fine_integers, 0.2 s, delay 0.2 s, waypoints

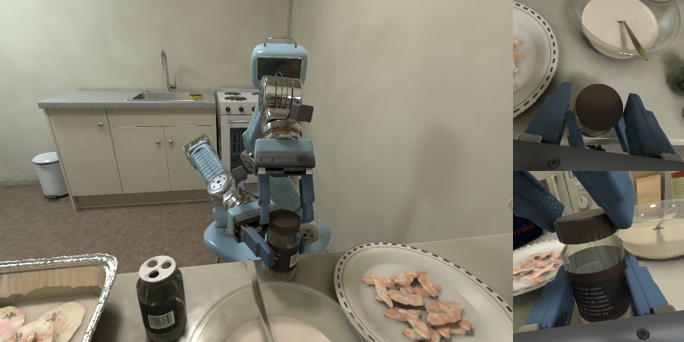R 527 355 960, 42 91 0, 91 -42 0, 52. L 524 354 1025, 56 44 -70, 62 -79 0, 57. Camera 834 505 1251, -75 -51 -41, -57 82 3
52671,35542,95952,-15186,-9703,-15181,5238,52355,35378,102507,-25373,-8721,-10642,5697

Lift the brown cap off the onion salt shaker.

52621,35551,95924,-15206,-9718,-15160,4264,52435,35466,102291,-26646,-6328,-11290,5697
